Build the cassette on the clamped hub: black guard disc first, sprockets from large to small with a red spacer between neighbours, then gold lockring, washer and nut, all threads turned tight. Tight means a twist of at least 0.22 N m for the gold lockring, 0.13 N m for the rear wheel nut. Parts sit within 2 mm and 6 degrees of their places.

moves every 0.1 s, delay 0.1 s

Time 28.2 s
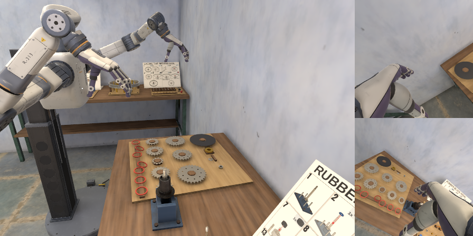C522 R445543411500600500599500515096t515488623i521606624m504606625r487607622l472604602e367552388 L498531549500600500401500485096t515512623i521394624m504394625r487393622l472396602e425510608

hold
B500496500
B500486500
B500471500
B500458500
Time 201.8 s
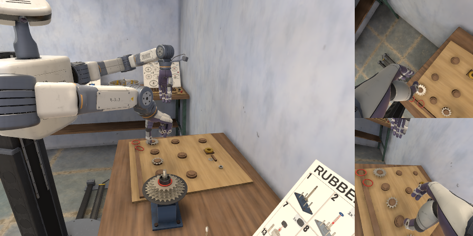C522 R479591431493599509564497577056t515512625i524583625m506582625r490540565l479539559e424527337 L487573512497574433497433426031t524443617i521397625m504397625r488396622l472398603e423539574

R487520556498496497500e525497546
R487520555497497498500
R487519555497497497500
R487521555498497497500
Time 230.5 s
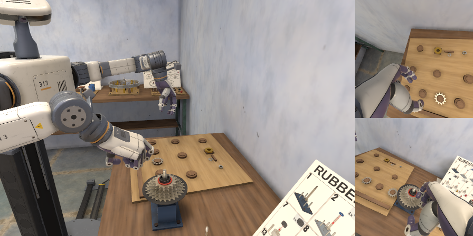C522 R466580368492595530598502520030t516516607i516578607m506544574r490540566l479539559e378546306 L487579469483588456443455431054t515487624i524418626m506418625r490460566l478461560e449536552

R481494469500517500500 L501508442507518493500t500492499i499505499m500505499r500500499l500499499
R483495468500518500500 L500509442507517493500t500503500i500501500m500499500r500500501l500499500
R484495467500518501500 L500513442506517493500e522496447
R484496466500518501500 L499520445506518493500i500498501l500500501
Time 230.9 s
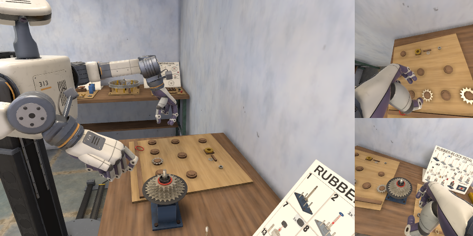C522 R459578356500595531600502495030t516516607i516578607m506544574r490540566l479539559e363544304 L486583446483594470424468444047t515483624i523422625m506421625r490460566l479460559e461536531

R484496467500517500500 L500529453507518493500i500499500
R483496467500517500500 L499541471507518493500
R484495468500518500500 L499550486507518493500
R484494468500518500500e483497502 L500554490506518493500e503521487
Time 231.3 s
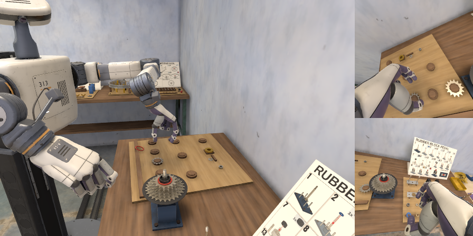C522 R452576342507595531596502471030t516516607i516578607m506544574r490540566l479539559e349542305 L486596431486598483409480462051t515486624i523420625m506420625r490460566l478461560e466538513

R484495468499518500500e475497504 L501551482506518493500e503519479
R484496467500518500500 L502540466506518493500e504514464
R484496466500518500500e477496505 L502528454507518493500
R485496469500518501500 L502517451507517493500
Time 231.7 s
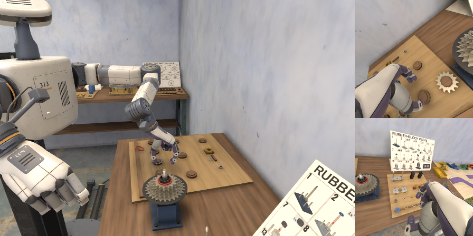C522 R446575330515595528585502448030t516516607i516578607m506544574r490540566l479539559e339541306 L486614422492600495401492485051t515486624i523420625m506420625r490460566l478461560e467545505

R488496474500517500500 L503510456506516493500
R490498482500511500500 L502508467504511496500
R494498487 L502504476
R497499493 L501502487
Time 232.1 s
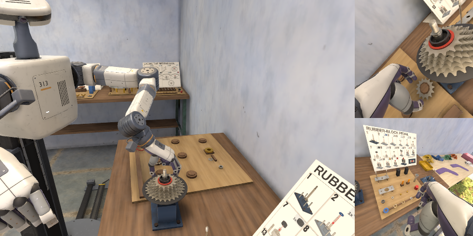C522 R441573320520595525574502433030t516516607i516578607m506544574r490540566l479539559e332540308 L487618406499600503400499504051t515486624i523420625m506420625r490460566l478461560e467547487

R499500497 L500501495
hold
hold
hold
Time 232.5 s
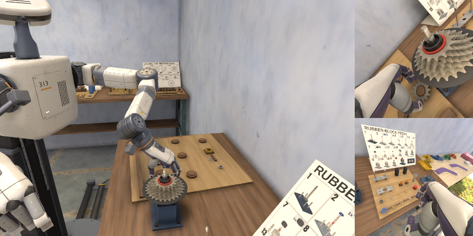C522 R441573319520595525574502433030t516516607i516578607m506544574r490540566l479539559e331539309 L487619403499600503400499504051t515486624i523420625m506420625r490460566l478461560e466548484

L501509501500500499500
L502516501500499499500
L502517501
L502511500
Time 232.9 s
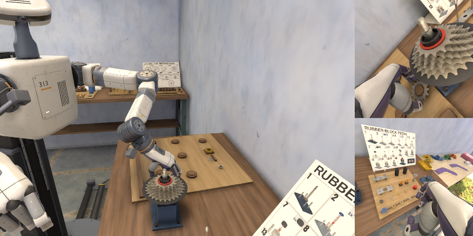C522 R441573319520595525574502433030t516516607i516578607m506544574r490540566l479539559e331539309 L488622404500600503400500503051t515486624i523420625m506420625r490460566l478461560e466550484

hold
L500502500
hold
hold
Lt500495500m500504500
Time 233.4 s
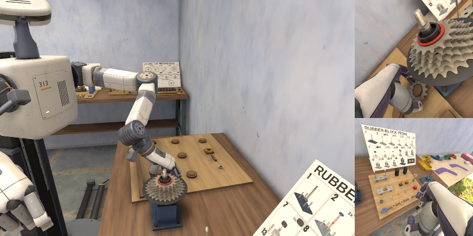C522 R441573319520595525574502433030t516516607i516578607m506544574r490540566l479539559e331539309 L488624404500600503400500503051t515486624i523420625m506420625r490460566l478461560e466552483

hold
Lm500505500
Lt500495500
Lt500499500m501500500
Lt500496500i500502500m500502500r500500499l501500499
Lt500492499i500504500m500504499r500500497l501500497
Lt501489499i500506500m500506499
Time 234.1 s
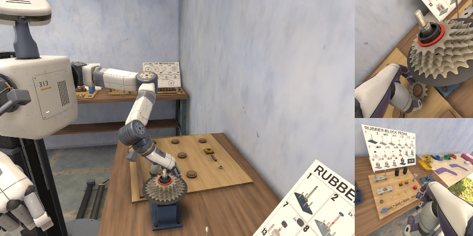C522 R440573319520595525574502433030t516516607i516578607m506544574r490540566l479539559e331539309 L488624404500600503400500503046t515482624i524421625m506422625r490460566l479461560e466551483

Lr500500497
Lr500500497l500500498
L500502500r500500497l501500498
L500501500r500500497l501500498
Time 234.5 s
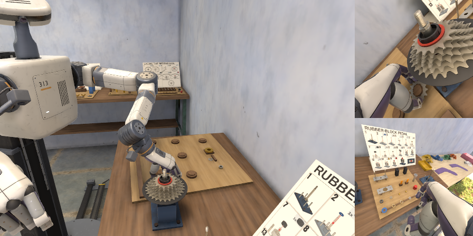C522 R440573319520595525574502433030t516516607i516578607m506544574r490540566l479539559e331539309 L488624404501600503400500503044t515481624i524424625m506421625r490460563l479461557e466551483

L500499500r500500497l500499498
L500496500
L500490500r500499497l500500498
L500482500l500499498
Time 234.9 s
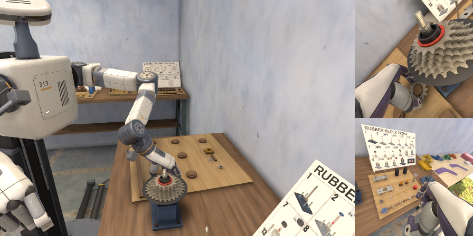C522 R441573319519595525574502433030t516516607i516578607m506544574r490540566l479539559e331539309 L488623404500600503400500503044t515481624i524424626m507421626r490460559l479460554e466551483

L500482500
L500489500
Lr499499499l500499499
hold
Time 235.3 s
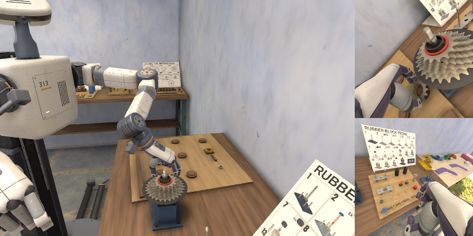C522 R440573319520595525574502433030t516516607i516578607m506544574r490540566l479539559e331539309 L488618404500600503400500503044t515481624i524424626m507421625r490459557l478459552e466548484

L500500500
L500498501r500498499l500500499
L499490505500501500500
L499480509499501500500e502486511
Re501501500 L499469509499501500500e502479514
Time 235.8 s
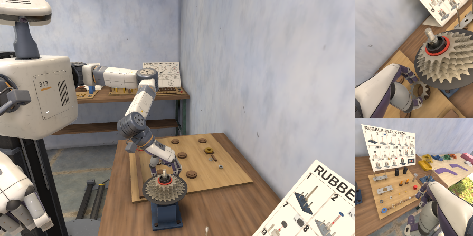C522 R441573319520595525574502433030t516516607i516578607m506544574r490540566l479539559e331539309 L488616404500600503400500503044t515481624i524424626m507421625r490457556l478458551e466548485

L500460508499501500500e502476514
Re501507500 L499454504500502500500e501476510
L500447499e499471506
L500449491500501500500e497472496
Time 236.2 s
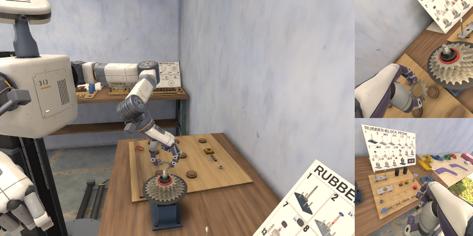C522 R441573319520595525574502433030t516516607i516578607m506544574r490540566l479539559e331539309 L488601407501600501400501505044t515481624i524424626m507421625r490457556l478458551e467538491

L502450483499501500500
L503462470
L505474458500502500500
L505489449
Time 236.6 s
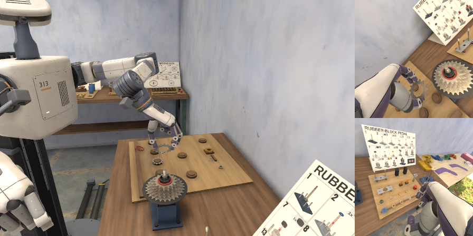C522 R441573319520595525574502433030t516516607i516578607m506544574r490540566l479539559e331541309 L488583401501600501400501506044t515481624i524424626m507421625r490457556l478458551e466529486

L506500448499501500500
L504513458499501500500e490517461
L503522470e492522472
Re499497500 L502526484499501499500e496521486
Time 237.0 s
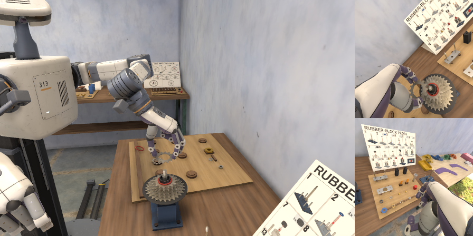C522 R441573319519595525574502433030t516516607i516578607m506544574r490540566l479539559e331540309 L489581382500600501400500508044t515481624i524424626m507421625r490457556l478458551e461531468

L501525493499502499500
L501520499
L500516500e501514502
L500509500e501512501
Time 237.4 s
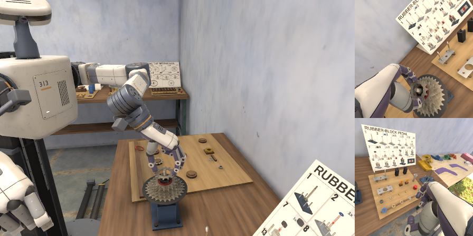C522 R441573319519595525574502433030t516516607i516578607m506544574r490540566l479539559e331540309 L490591378500600500401500510044t515481624i524424626m507421625r490457556l478458551e460538464

Le500506501
hold
hold
hold
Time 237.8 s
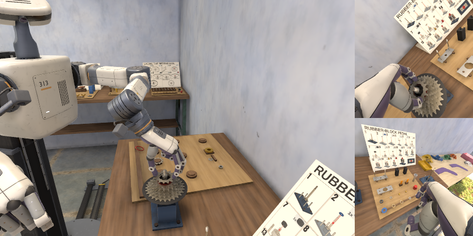C522 R441573319519595525574502433030t516516607i516578607m506544574r490540566l479539559e331540309 L490593378501600500401501510044t515481624i524424626m507421625r490457556l478458551e460541464

L500501501499499500500
L500503501
L500504501
L500503501
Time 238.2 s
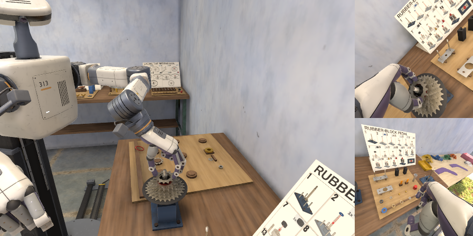C522 R441573319520595525574502433030t516516607i516578607m506544574r490540566l479539559e331540309 L490594378501600499400501509044t515481624i524424626m507421625r490457556l478458551e460542465

L500502501
L499501500
hold
L499501499
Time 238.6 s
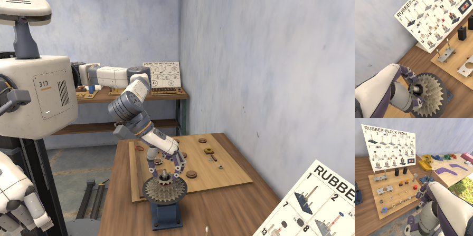C522 R441573319520595525574502433030t516516607i516578607m506544574r490540566l479539559e331540309 L490594378501600499400501509044t515481624i524424626m507421625r490457556l478458551e460542465

hold
L500501500
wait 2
L500502500
L500503500
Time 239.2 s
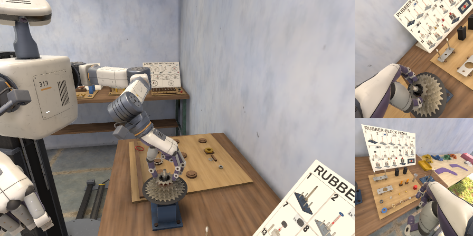C522 R441573319519595525574502433030t516516607i516578607m506544574r490540566l479539559e331540309 L490595378501600499400501509044t515481624i524424626m507421626r490457556l478458551e460542465

L500503500
hold
hold
hold
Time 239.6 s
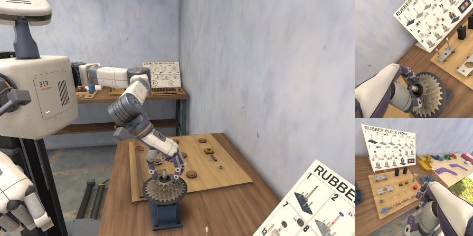C522 R441573319519595525574502433030t516516607i516578607m506544574r490540566l479539559e331540309 L490596378501600499400501509043t515481624i524424626m507421626r490457556l478458551e460543465

L500500500t501492498r500500501l500500501
Lt500498499i500499499m500502499r500501502l500500503
Lt500505500i500496500m500498500r500501505l500501505
Lt500507500i500494500m500497500r500502505l501502504
Lt500508500r500501504l501501503
Lt500504500
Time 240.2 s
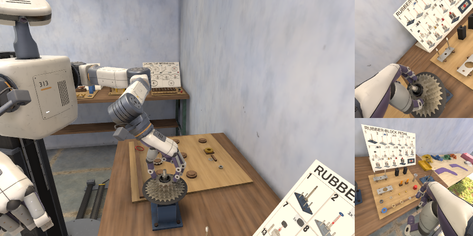C522 R441573319520595525574502433030t516516607i516578607m506544574r490540566l479539559e331540309 L490596378501600499400501509051t515486624i524420625m507419625r490459561l478460555e460543465

Lr500500502l500500502
Lr500500502
Lr500500502l500500502
L500498500r500500502
L500495500
L500489500l501501501
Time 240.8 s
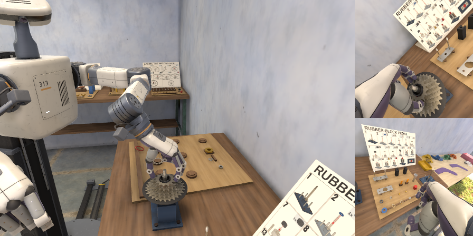C522 R441573319520595525574502433030t516516607i516578607m506544574r490540566l479539559e331540309 L490596378501600499400501509055t515488624i524418625m507418625r490459564l478460558e460543465

L500483500r500501501
L500476500
L500474500r500501501
L500474500
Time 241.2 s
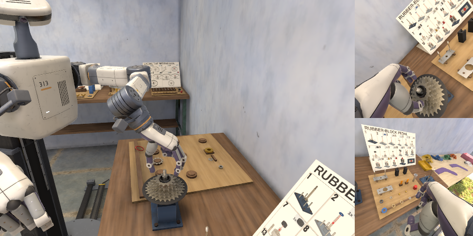C522 R441573319519595525574502433030t516516607i516578607m506544574r490540566l479539559e331540309 L490589378501600499400501509055t515488624i524418625m507418625r490460566l479461559e460540465

L500481500
L500490500
hold
hold
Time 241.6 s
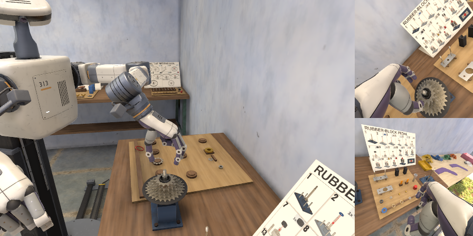C522 R441573319520595525574502433030t516516607i516578607m506544574r490540566l479539559e331540309 L490581378501600499400501509055t515488624i524418625m507418625r490460566l479461559e460536465

B500501500
B498507500
B493518500
B488531500
R498497505499500500500 B484542500
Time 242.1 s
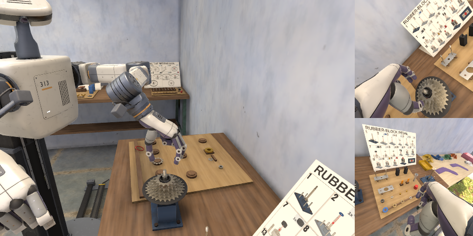C522 R440574321519595525574503433030t516516607i516578607m506544574r490540566l479539559e331540312 L490582380501600499400501509055t515488624i524418625m507418625r490460566l479461559e460536468

B480551500
B478557501
B478559501
B478557500
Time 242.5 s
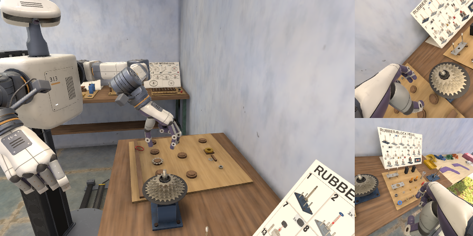C522 R437573344519595524574502433030t516516607i516578607m506544574r490540566l479539559e328540334 L486582403501600499400501509055t515488624i524418625m507418625r490460566l479461559e456536490

B479553500
B482547500
B486537500
B491524500
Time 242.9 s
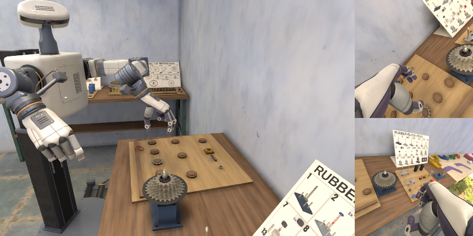C522 R433573370519595524574502433030t516516607i516578607m506544574r490540566l479539559e324540359 L482581429501600499400501509055t515488624i524418625m507418625r490460566l479461559e452536515

B496512500
hold
hold
hold
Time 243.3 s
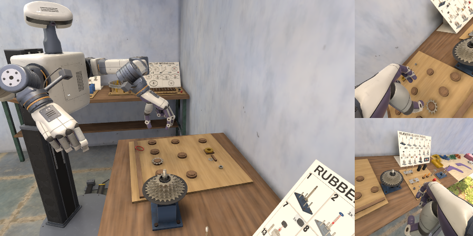C522 R432573377519595524574502433030t516516607i516578607m506544574r490540566l479539559e323540366 L481581436501600499400501509055t515488624i524418625m507418625r490460566l479461559e451536522

hold
hold
hold
hold
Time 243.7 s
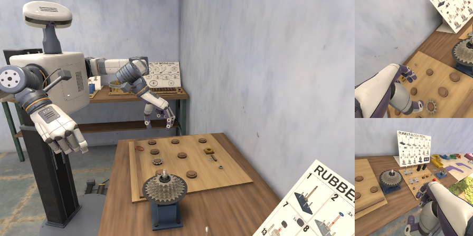C522 R432573376519595524574502433030t516516607i516578607m506544574r490540566l479539559e323540366 L481581435501600499400501509055t515488624i524418625m507418625r490460566l479461559e451536522

R502503506499503501500 L499500508500498500500
R504507516497506503500 L499499520500496500500
R506511528496507504500 L499498535500495500500
R508514535496507504500 L499497545500495500500
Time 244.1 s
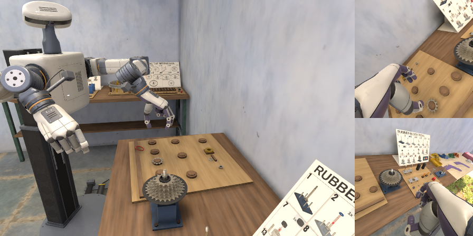C522 R432574378519596522571502430030t516516607i516578607m506544574r490540566l479539559e326540365 L481581438501600499400501507055t515488624i524418625m507418625r490460566l479461559e453536525

R509517541496507504500 L498497553500495500500e512498549
R510519544497507504500 L497496557500495501500e509495551
R511520546497507504500 L497496559501495501500
R510521546496507505500e566513501 L497497559501495501500
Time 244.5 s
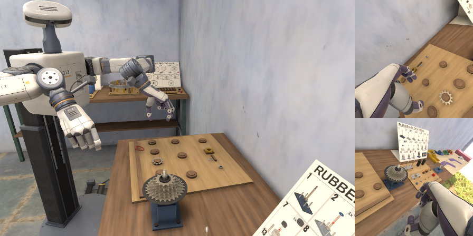C522 R436580394515598516564502423030t516516607i516578607m506544574r490540566l479539559e341542362 L481580458501600498400501500055t515488624i524418625m507418625r490460566l479461559e457535543

R511520546496507505500e569508506 L498496559500495500500
R510520546496507504500e571512514 L497496560500495500500
R510520546496507504500e570515519 L497496560501495501500
R510520546497507504500e569514527 L497495559501495501500
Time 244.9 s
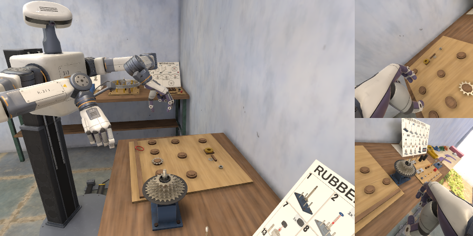C522 R441589411511599510556502417030t516516607i516578607m506544574r490540566l479539559e368547363 L480579482502600498400501493055t515488624i524418625m507418625r490460566l479461559e458535564

R511520546497507504500e567505532 L497496559500495501500
R511520546496507504500e565493537 L497496559500496500500
R510520546496507505500e562483542 L497497560501496500500
R510519546496507505500e557479546 L497497559501495500500
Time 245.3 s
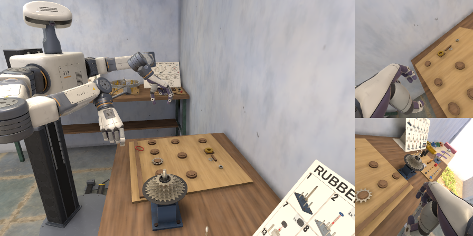C522 R445597430506600504548501412030t516516607i516578607m506544574r490540566l479539559e396549375 L479577505501600498401501486055t515488624i524418625m507418625r490460566l479461559e453535587

R510519546497507504500e552480551 L497496559500495501500
R510520545497507504500 L497496559500495501500
R510521545497507504500 L497496559500495500500
R509523545497507505500e536472564 L496497559501495500500e478504527
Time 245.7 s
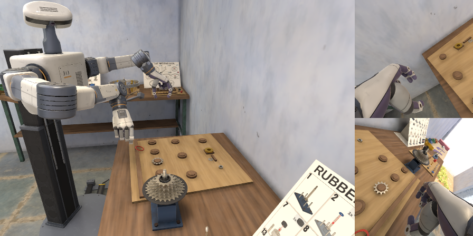C522 R449605447501600499539499408030t516516607i516578607m506544574r490540566l479539559e417543394 L479576529501600499402501480055t515488624i524418625m507418625r490460566l479461559e442536607

R510524543496507504500e533460569 L497497558501495500500e456504541
R512522540496508503500e524480563 L497497558499496500500e453502537
R508525537497507504500e516512549 L497497554499496500500
R506523529497506504500e511521539 L498496545500495500500
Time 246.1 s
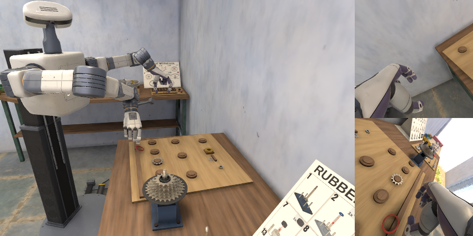C522 R454614464495600494529495404030t516516607i516578607m506544574r490540566l479539559e430536419 L478574553501600499404501473055t515488624i524418625m507418625r490460566l479461559e425537624

R505521520e507518529 L499497534
R504516513500502501500 L499498524
R502510507 L499500514
hold
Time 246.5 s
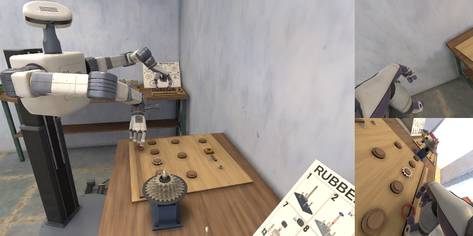C522 R456623474490599491524494403030t516516607i516578607m506544574r490540566l479539559e434543431 L478574568501600499405500469055t515488624i524418625m507418625r490460566l479461559e412539632

hold
hold
hold
R498506499501500501500
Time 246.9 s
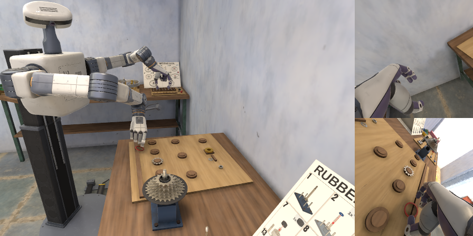C522 R456623474490599492523494403030t516516607i516578607m506544574r490540566l479539559e434543432 L478573569501600499405501469055t515488624i524418625m507418625r490460566l479461559e411539633

R496511498502500501500
R495514498503500502500
R496513498504500502500
R497509499
